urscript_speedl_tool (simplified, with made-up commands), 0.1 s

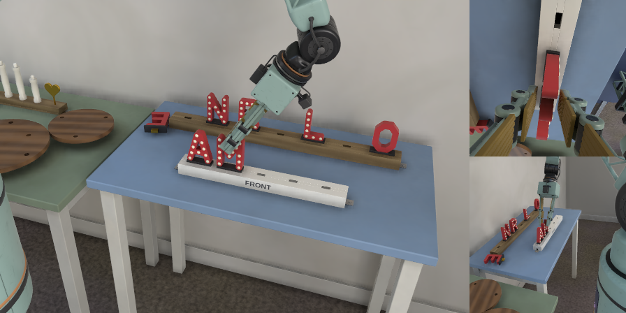R 11 620 1031, -51 85 16, -30 -1 -95, 33. Camera 1495, 1 54 84, 100 -3 0

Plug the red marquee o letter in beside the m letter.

speedl(in_tool([-0.058, -0.016, -0.152, -0.13, 0.10, -0.27]), a=5)
rq_move(194)
